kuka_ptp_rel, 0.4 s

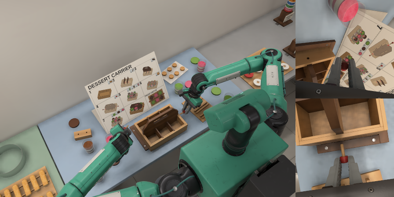R joints 83 51 -96 125 -95 64 -17, 450 -130 49, 0 34 -94, 100 1 0, 14. L joints 109 75 -122 142 -135 44 -1, 481 234 135, 62 -37 -69, 78 20 59, 14. Torso joints 570. Base. Camera -158 456 1280, 52 -30 -80, -53 -84 -3

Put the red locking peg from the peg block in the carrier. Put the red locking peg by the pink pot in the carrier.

R: PTP_REL {A1 0.25, A2 0.05, A3 0.17, A4 0.00, A5 0.42, A6 0.20, A7 -0.10}
R: GRIP(0.0)
L: PTP_REL {A1 -10.92, A2 2.82, A3 -1.34, A4 -5.23, A5 9.16, A6 -24.92, A7 -28.11}
L: GRIP(0.3)
SET_torso({t1 -3.0})
